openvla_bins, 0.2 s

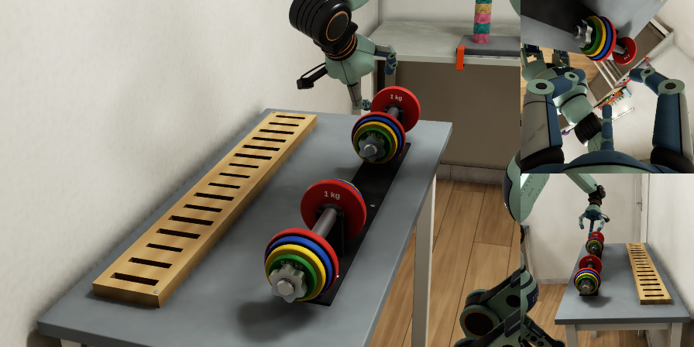R 200 -170 1307, 42 30 85, 8 -95 30, 73, tips 0 -44 147, 39 22 147, -39 22 146. Base. Camera 635, -6 -91 -42

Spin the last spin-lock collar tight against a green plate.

done
